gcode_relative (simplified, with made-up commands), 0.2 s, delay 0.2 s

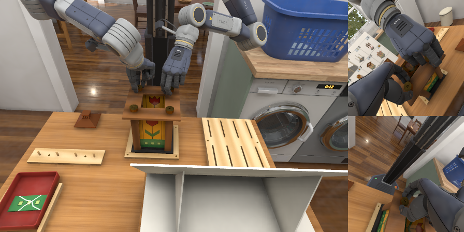R 394 -53 186, 1 1 -100, -98 21 -1, 21, tips 16 30 123, 23 66 124, 6 66 124, -10 41 64, -21 40 57. L 395 57 188, 0 -1 -100, -92 38 0, 26, tips 15 -26 125, 24 -67 125, 6 -67 126, -10 -40 66, -21 -39 59. Base. Camera 973 46 577, -74 4 -67, 0 100 6

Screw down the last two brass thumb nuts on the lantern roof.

T1 G91 G1 X-0.1 Y0.3 Z-0.5 A0.1 B-0.2 C1.8 S4.4
T1 M100 (thumb) 0.1 1.3 0.0
T1 M100 (middle) 0.0 -1.0 0.1
T1 M100 (ring) 0.1 -0.1 -1.2
T1 M100 (little) 0.1 0.4 -1.6
T2 G91 G1 X-0.7 Y-0.1 Z-0.1 A0.1 B0.2 C1.7 S7.0
T2 M100 (thumb) 0.9 -10.0 -2.3
T2 M100 (index) -0.5 1.7 -1.0
T2 M100 (middle) 0.0 2.7 -1.4
